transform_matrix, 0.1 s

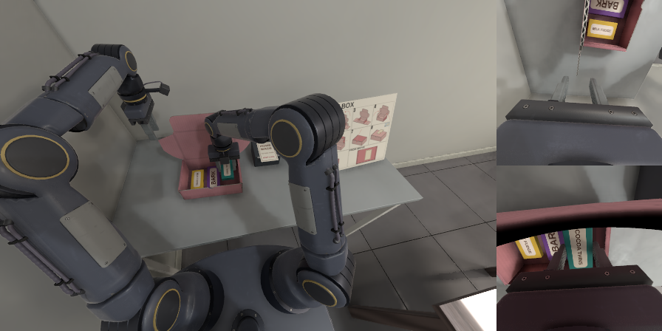R 472 0 76, 0 -1 -100, -4 -100 1, 49. L 550 233 238, 0 3 -100, -100 1 0, 40. Base. Camera 47 -12 623, 61 -11 -79, -18 -98 0
right matrix: 0.999 -0.039 -0.005 0.472 -0.039 -0.999 -0.008 0.000 -0.004 0.008 -1.000 0.076; gripper: 0.049
left matrix: -0.005 -1.000 0.001 0.550 -1.000 0.005 0.029 0.233 -0.029 -0.001 -1.000 0.238; gripper: 0.040
base: 0.000 0.000 0.000

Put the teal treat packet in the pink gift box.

right matrix: 0.999 -0.040 -0.003 0.472 -0.040 -0.999 -0.004 -0.001 -0.003 0.004 -1.000 0.038; gripper: 0.045
left matrix: -0.033 -0.999 0.001 0.550 -0.999 0.033 0.033 0.229 -0.033 0.000 -0.999 0.238
